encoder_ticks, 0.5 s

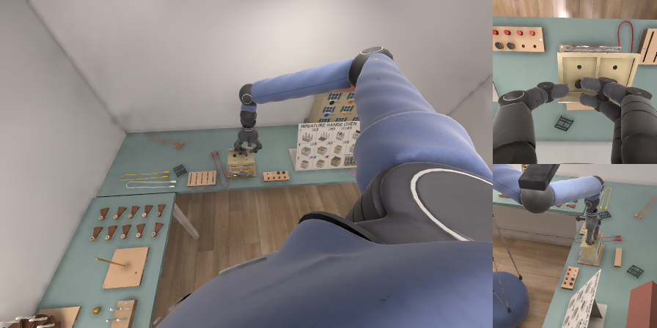R joints 83 53 -106 100 -69 -8 74, 713 -382 157, 0 0 -100, 46 89 0, 16, tips 0 -20 159, 15 18 160, -15 19 160. Torso joints 927. Base. Camera 124 -45 934, 53 -29 -80, -49 -87 0
2992,2654,836,3191,1267,1951,2889,16,0,-20,159,15,18,160,-15,19,160,927,0,0,2048

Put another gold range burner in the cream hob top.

2969,2727,856,3240,1259,1927,3084,17,0,-20,159,15,19,160,-15,19,160,926,0,0,2048
